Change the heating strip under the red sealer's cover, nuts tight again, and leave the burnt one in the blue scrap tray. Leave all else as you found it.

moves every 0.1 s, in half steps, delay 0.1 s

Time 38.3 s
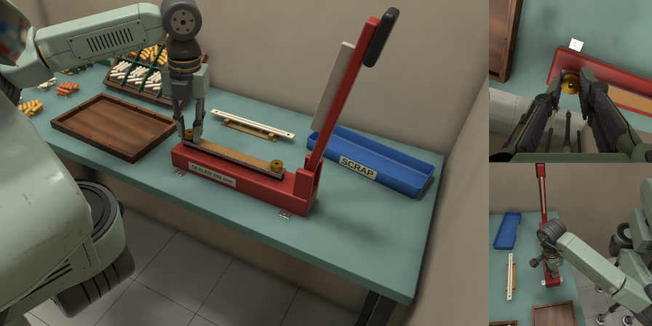C540 R473619424500600500600500495024e390580396

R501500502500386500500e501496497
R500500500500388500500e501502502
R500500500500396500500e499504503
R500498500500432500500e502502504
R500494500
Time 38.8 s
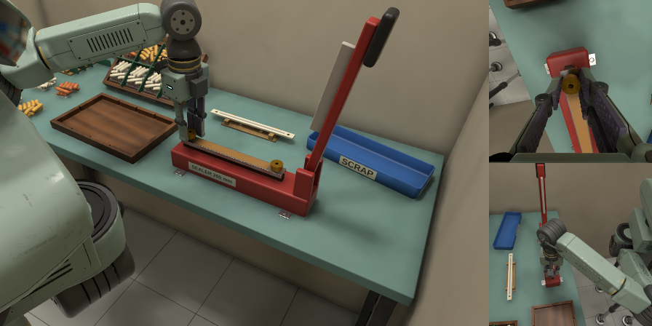C540 R473619424500600500557500582024e390581396

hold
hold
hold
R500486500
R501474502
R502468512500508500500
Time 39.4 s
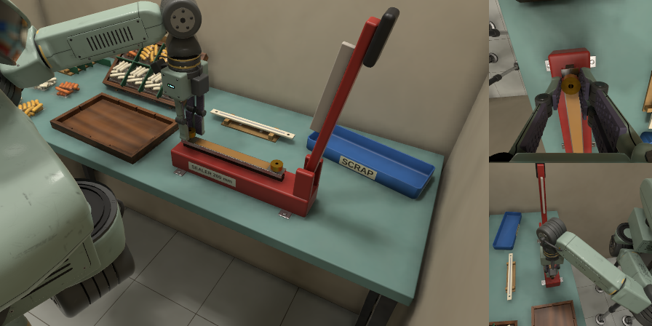C540 R473618424500600500556500583024e390580396

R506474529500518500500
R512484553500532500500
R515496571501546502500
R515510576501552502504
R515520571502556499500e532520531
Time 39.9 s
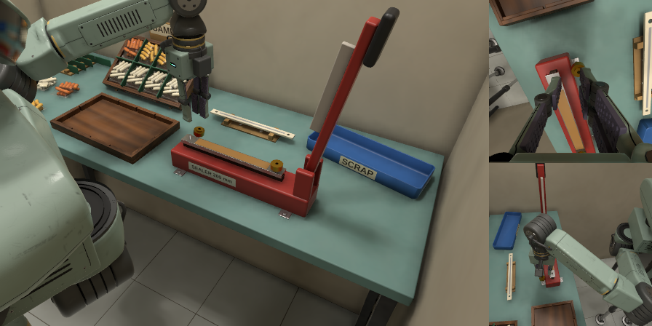C540 R475612434500600499573501569023e397581402

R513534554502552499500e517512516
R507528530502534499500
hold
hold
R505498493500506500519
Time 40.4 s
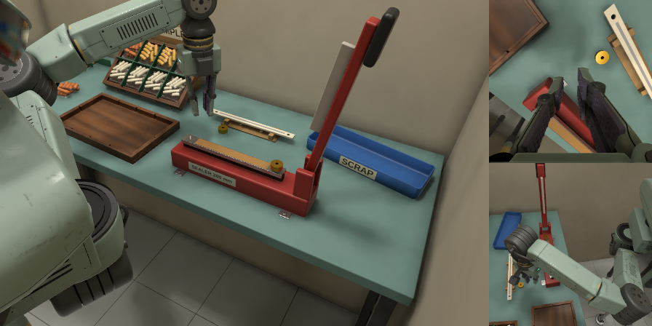C540 R477618446500600499592500539019e401584406

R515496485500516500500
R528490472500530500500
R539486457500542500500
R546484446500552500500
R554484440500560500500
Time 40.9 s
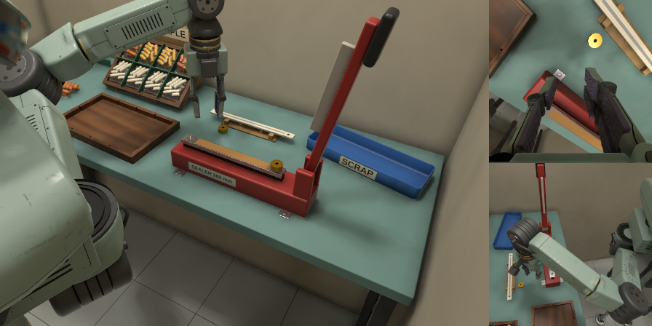C540 R482616440500600499598500521038e404584408

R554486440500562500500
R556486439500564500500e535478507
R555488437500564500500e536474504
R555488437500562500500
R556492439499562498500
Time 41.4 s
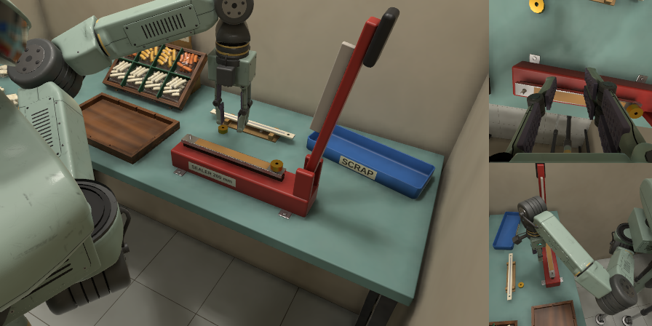C540 R497612424499600501593501464038e413580410

R557494441499562498500
R554496440498562501500
R554496440498562501500
R550498445499556498500
R542500451499548498500
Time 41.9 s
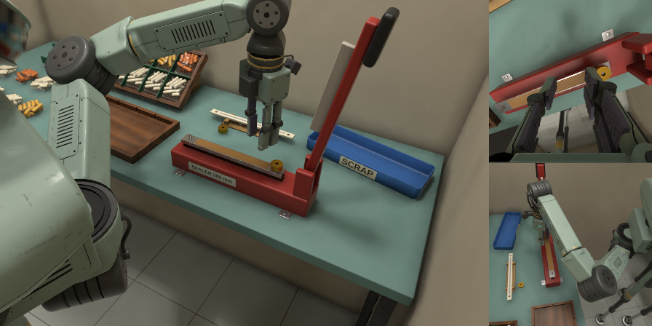C540 R512610408499600500559501419038e428581415

R531500464500536500500
R520500478500522500500
hold
R504500498
hold
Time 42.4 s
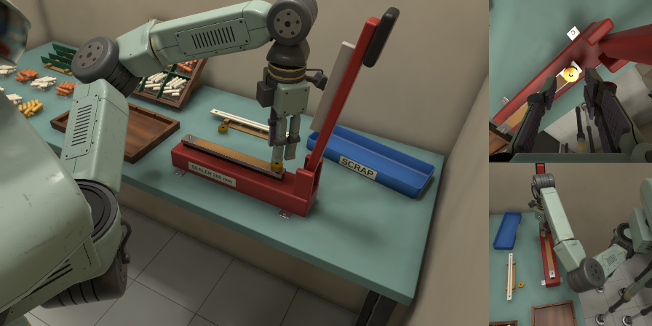C540 R519610399500600500533501406038e437582417

hold
R500512500
R500524500
R500534500
R500538500e489506501
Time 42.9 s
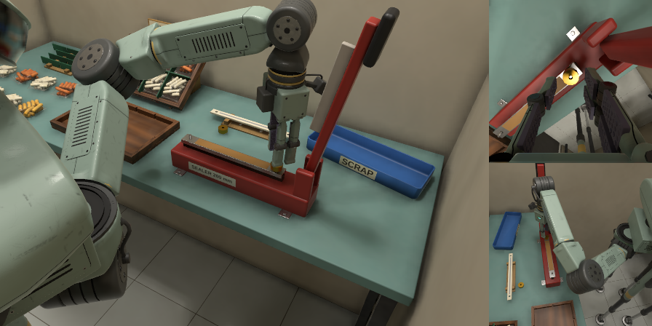C540 R519613399500600500534500406038e437583417

R499534498500502500500e485496497
R499526498e487492496
R500514500e492494497
hold
R500500500
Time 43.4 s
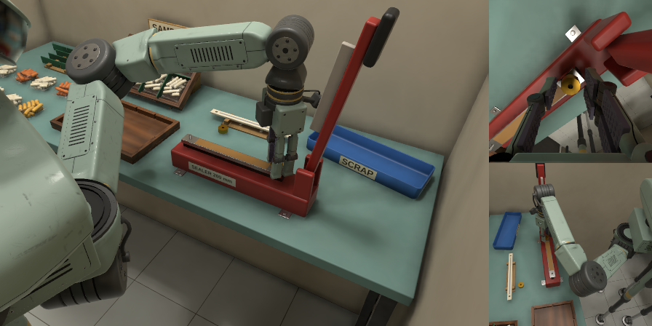C540 R519620399500600500533500406038e434583417

R500500500500500500477
hold
hold
hold
hold
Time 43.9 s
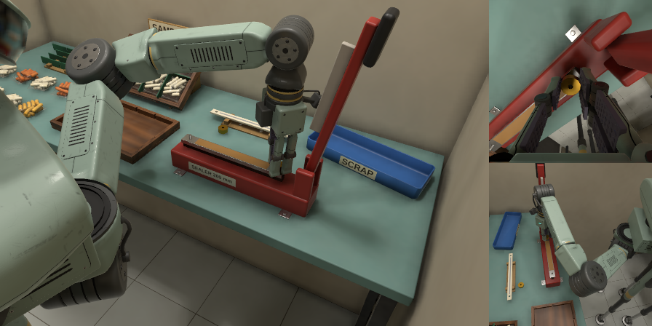C540 R519620399500600500533500406025e434583417

hold
hold
hold
hold
hold
R500500500500458500500
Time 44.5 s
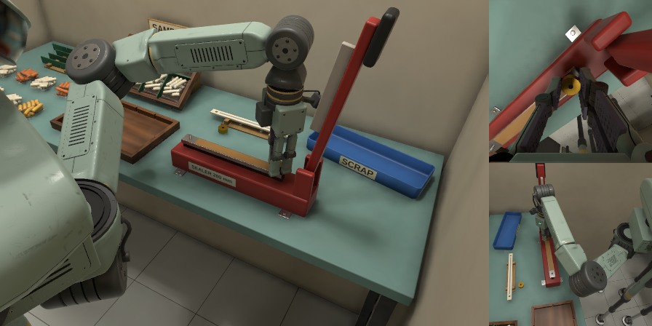C540 R519620399500600500533500405024e434583417

R500500500500416500500
R500500500500398500500e484460479
R500500500500400500500e493482490
R500500500500398500500e499498498
R500500500500400500500e499498498
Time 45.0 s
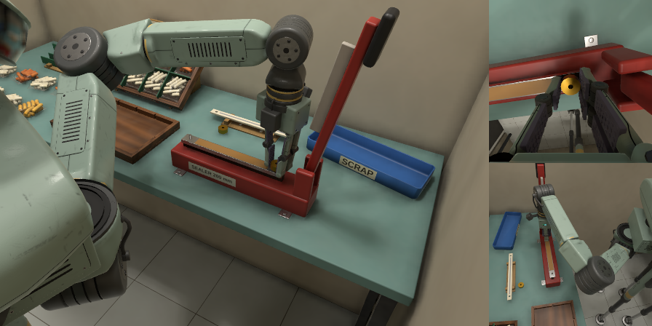C540 R519620399500600500584500446024e432577414

R500500500500400500500e501504502
R500500500500398500500e500500500
R500500500500396500500e501502502
R500500500500398500500e498494496
R500500500501400502500e501496497
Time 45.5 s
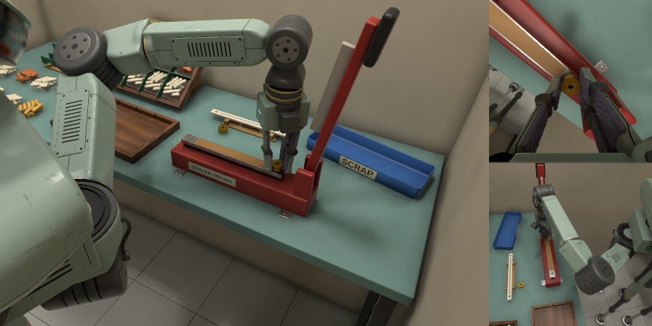C540 R519620399500600500594500534024e432577414

R500500500501404502510
R500500500500438500508e495484491
R500500500500480500500
R500500500500534500500
R500500500500578500500
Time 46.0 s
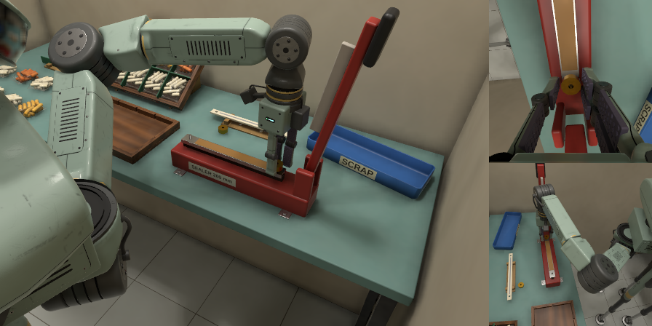C540 R519620399500600500555500583032e431574413

R500500500500598500500
R500500500500602500500e520552526
R500500500500602500500e517544520
R500500500500602500500e508516507
R500500500500600500500e504506503
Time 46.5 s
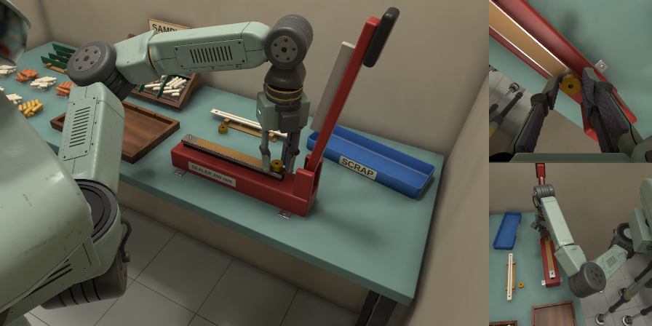C540 R519620399500600499599500515032e435585418

R500500500500602500500e502498499
R501500502500602500500e499494498
R500500500500600500500e500500500
R500500500500602500500e500500500
R500502500500596500487e500502500
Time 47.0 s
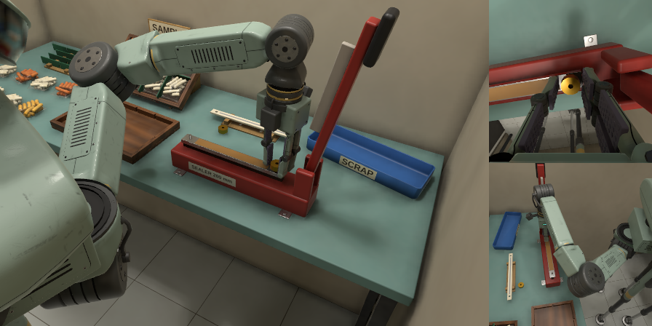C540 R519620399500600500572500430032e435585418

R500500500500562500500
R500500500500526500500
hold
R500500500500490500500
R500500500500456500500
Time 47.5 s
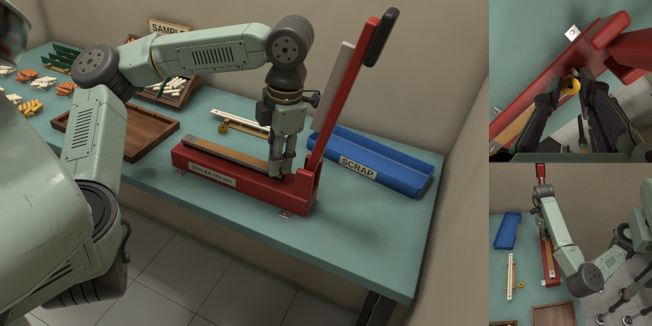C540 R519620399500600500532500405025e436586418

R500500500500420500492
R500500500502402499500
R500500500502400499500e485460481
R500500500500398500500e495482491
R500500500500398500500e500500500
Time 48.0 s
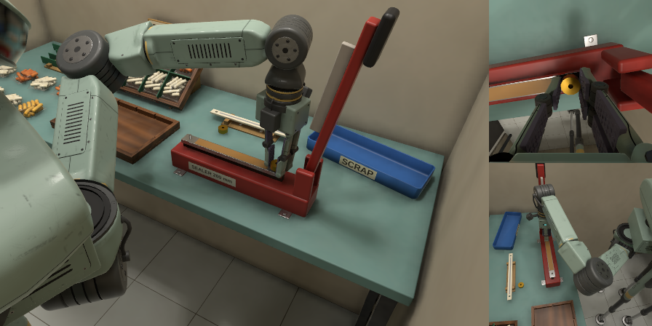C540 R519620399500600500583500445024e432578414

R500500500500400500500e502498499
R500500500500398500500e503502501
R500498500500400500500e500492496
R500498500500398500500e502498499
R500498500500398500500e499488494
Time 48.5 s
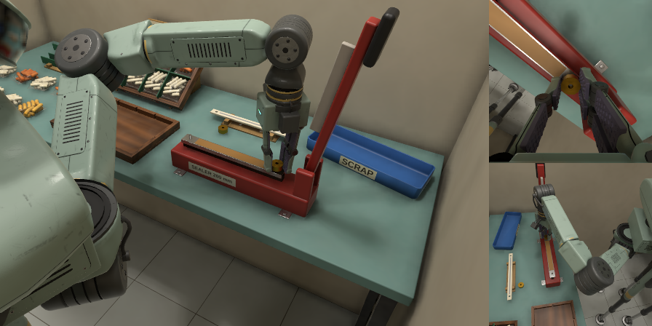C540 R519620399500600500594500534024e432577414

R500500500500406500510
R500500500500436500508
R498498501501482502500
R500500500500534500500
R500500500500578500500
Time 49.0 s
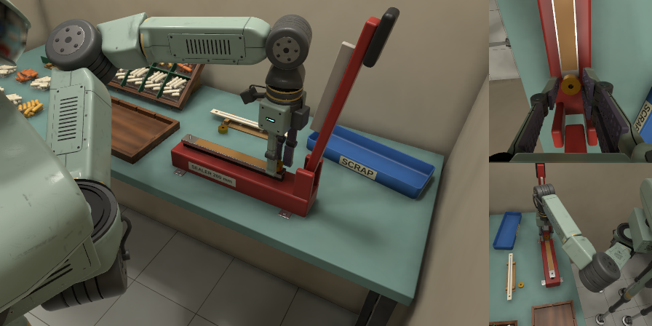C540 R519620399500600500558500582032e431574412

R500500500500598500500e519552528
R500500500500604500500
R500502500500602500500
R500500500500602500500e513526511
R502500499500602500500e508516507
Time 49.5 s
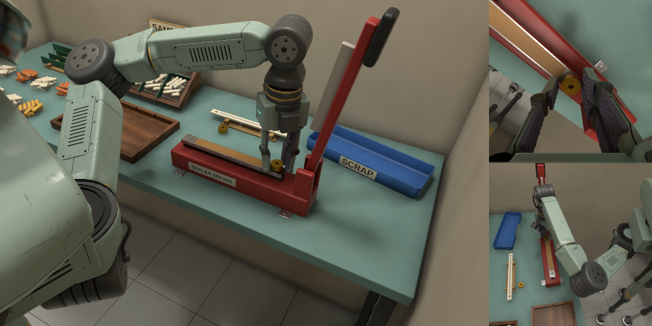C540 R519620399500600500599500516032e434584418

R500500500500600500500e499496498
R500500500500604500500e503502501
R500500500500602500500e500498500
R501502502500600500500e500500500
R500500500500594500487e498492496
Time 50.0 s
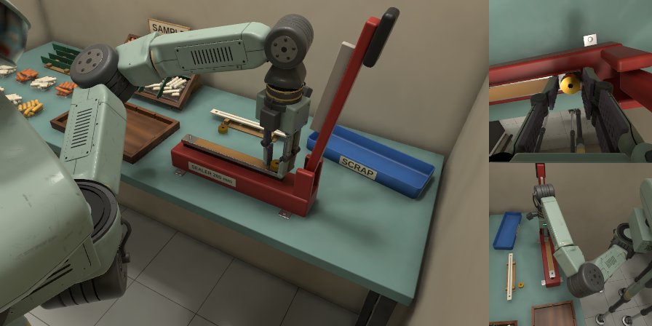C540 R519620399500600500571500430032e435586418

R500500500500564500500
R500500500500526500500
R500500500
R500500500500490500500
R500500500500456500492
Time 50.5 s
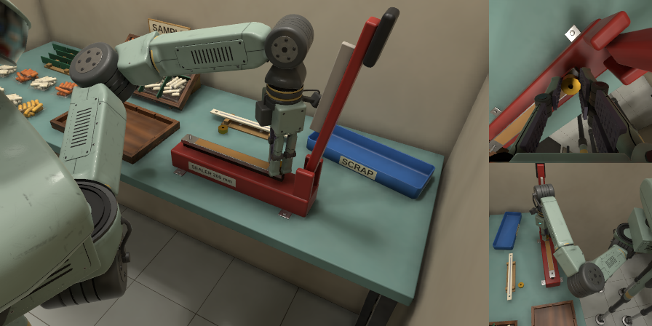C540 R519620399500600500532500405024e435585418

R500500500500420500500
R500500500500402500500
R500500500500400500500e489466483
R500500500500398500500e494480489
R500500500500398500500e500500500
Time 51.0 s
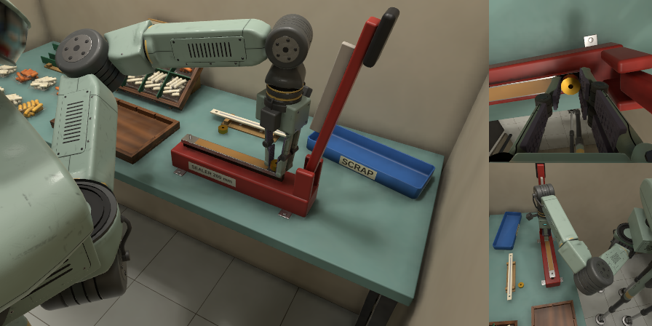C540 R519620399500600500583500445024e432577414

R500500500500400500500e500502500
R500500500500400500500e503502501
R500500500500400500500e503502501
R500500500500400500500e501496497
R500500500501400502500
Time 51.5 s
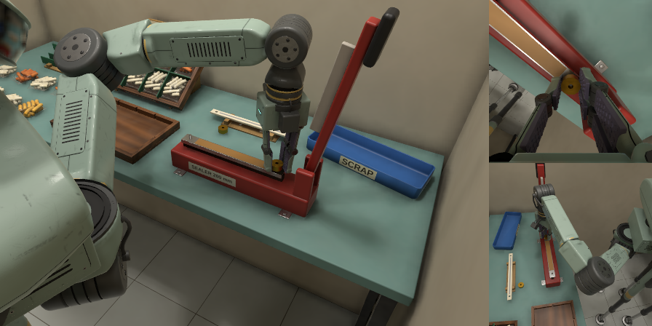C540 R519620399500600500594500534024e432577414

R500500500501406502500e494474485
R500500500500438500500
hold
R500500500500496500500
hold
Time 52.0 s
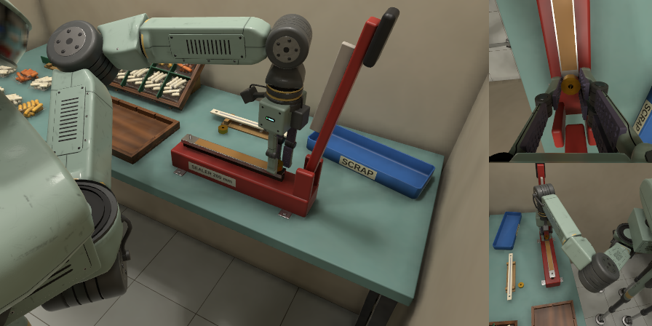C540 R519620399500600500556500583024e431573412

R500500500500500500510
R500500500500498500508
R500500500500502500500
R500500500500538500500e507524514
R500500500500578500500
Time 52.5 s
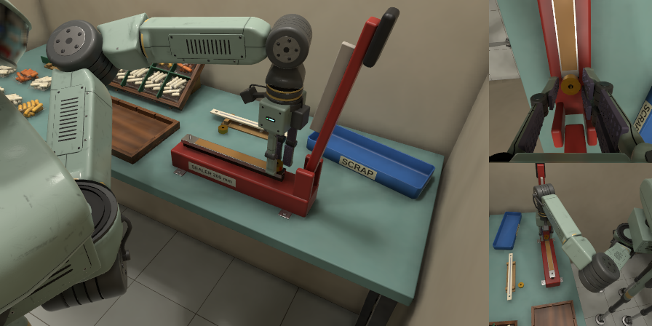C540 R519620399500600500555500583032e431573412

R500502500500598500500
R500500500500602500500
R500500500500600500500
R500500500500602500500e510522511
R500502500501604502500e506506503
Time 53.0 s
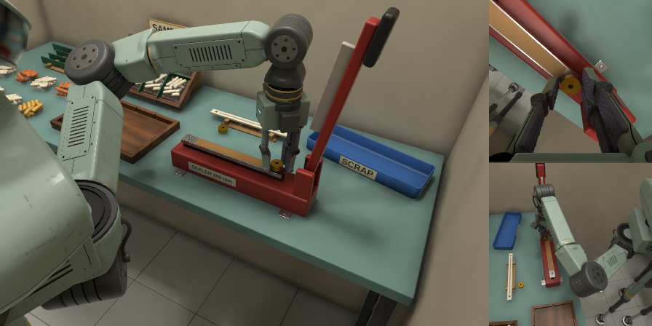C540 R519620399500600500599500516032e434584418

R500500500501602502500e502496499
R500500500500600500500e504506503
R500500500499600498500e498502501
R500500500500600500500e496494497
R500500500500596500487e499496498
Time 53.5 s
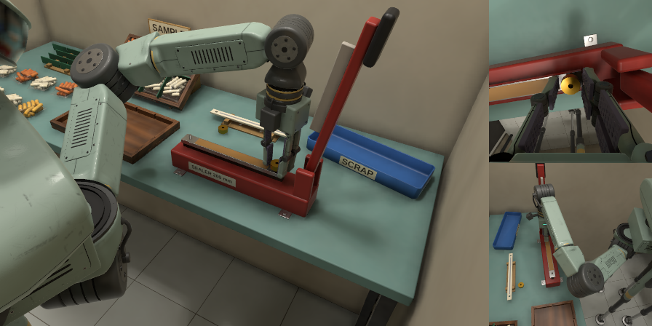C540 R519620399500600500572500430032e435586418

R500500500500562500500
R500500500500526500500
R500500500500504500500
R500500500500490500500
R500500500500456500500
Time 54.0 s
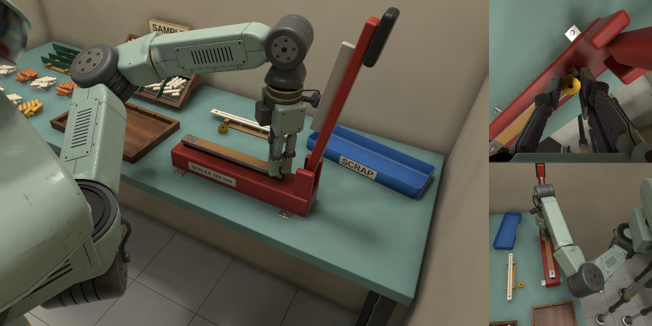C540 R519620399500600500532500405025e435586418

R500500500500420500492
R500500500500400500500
R500500500500400500500e487460480
R500500500500398500500e494480489
R500500500500400500500e502500499
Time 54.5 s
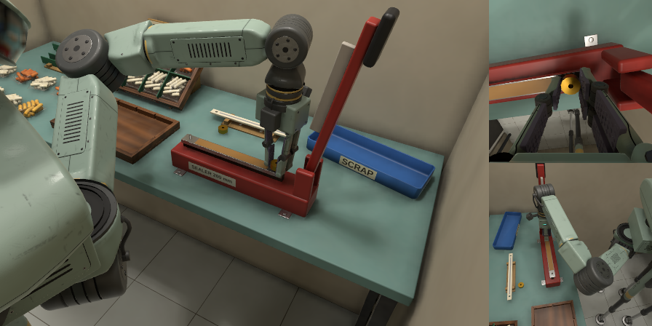C540 R519620399500600500584500446024e432577414

R500500500500400500500e502498499
R500500500500400500500e503502501
R500500500500400500500e502500499
R501500502500398500500e503502501
R500500500501398502500e498484492
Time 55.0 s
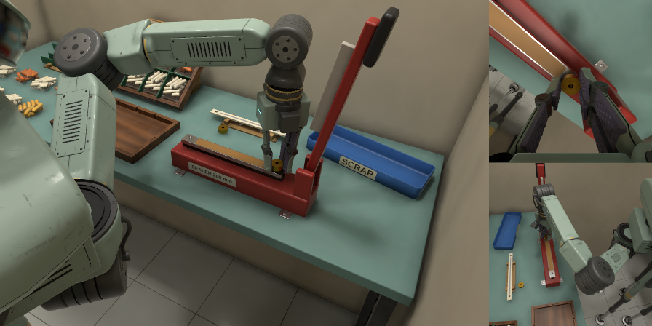C540 R519620399500600500594500533024e432577414

R500500500501404502510
R498500501500436500508
R498498501500480500500
R500500500500534500500
R502500499500578500500
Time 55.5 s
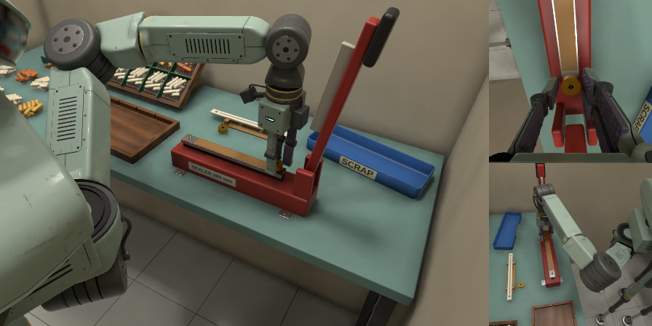C540 R519620399500600500555500583032e430572411

R500500500500600500500e518552529
R501500502500600500500
R500502500500602500500
R500502500500602500500e512530514
R500500500500604500500e508516507
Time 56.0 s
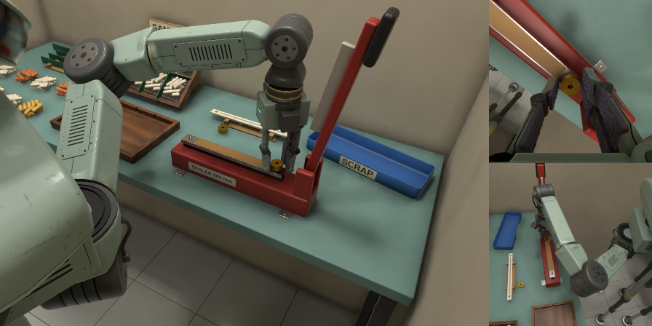C540 R519620399500600500599500516032e434584417

R500500500500600500500e503502501
R500500500500602500500e503502501
R500500500500602500500e499494498
R500500500500602500500e503504501
R500500500500596500487e499496498
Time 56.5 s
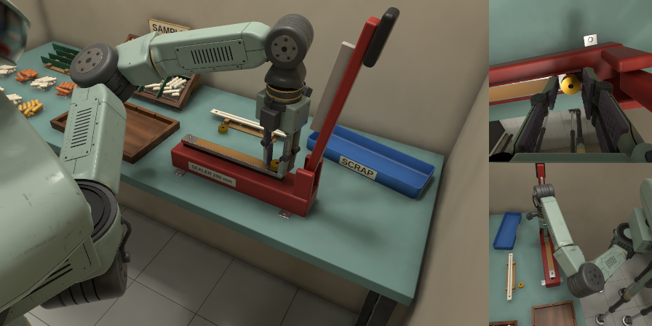C540 R519620399500600500571500430032e435585418

R500500500500564500500e495490496
R500498500500526500500
R500500500500504500500
R500500500500490500500
R500500500500456500500
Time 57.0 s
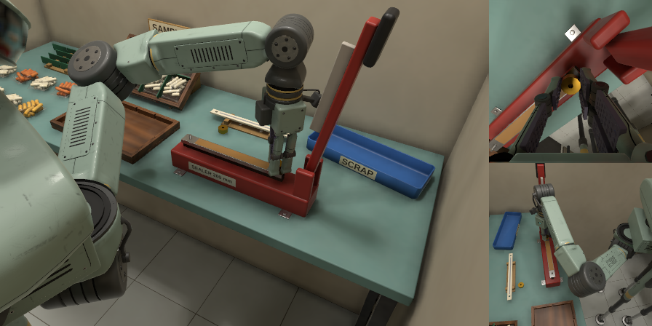C540 R519620399500600500532500405025e435584418

R500500500500420500492
R500500500500400500500
R500500500500400500500e493480490
R500500500502398499500e498494496
R500500500500402500500e502500499
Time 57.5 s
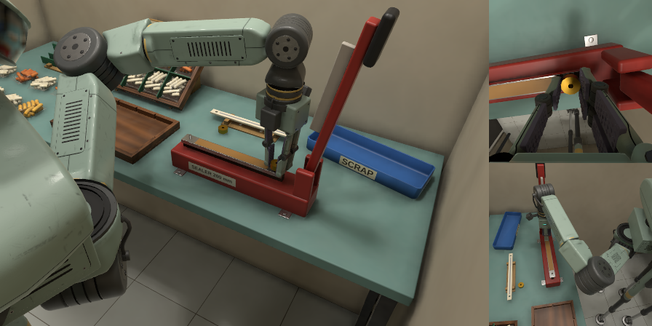C540 R519620399500600500584500446024e432577414

R500500500500400500500e503504501
R500500500500400500500e502498499
R500500500501398502500e502496499
R500500500501400502500e500490496
R500500500500398500500
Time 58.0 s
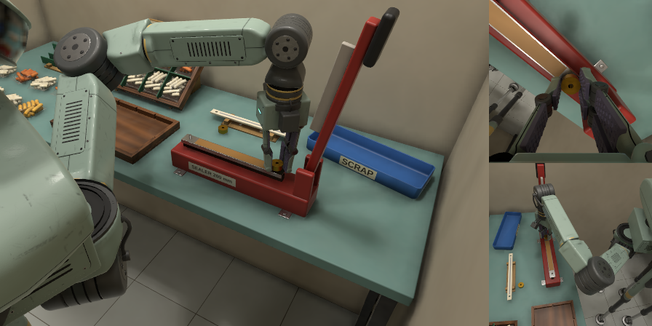C540 R519620399500600500594500534024e432577414

R500500500500408500500e496486493
R498500501501440502500e502506504
hold
R498500501500496500500
hold
